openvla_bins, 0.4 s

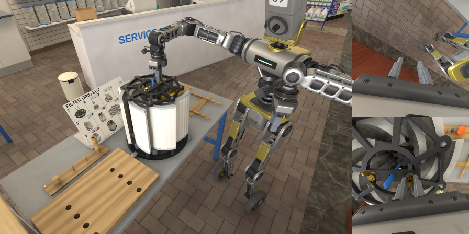R -90 -207 1078, 1 78 63, 36 -59 72, 17. L 361 27 745, 1 78 63, 29 -61 74, 39. Base. Camera 887, 0 -77 -63

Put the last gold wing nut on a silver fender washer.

128 130 129 128 128 128 0 128 128 128 128 128 128 90 128 128 128
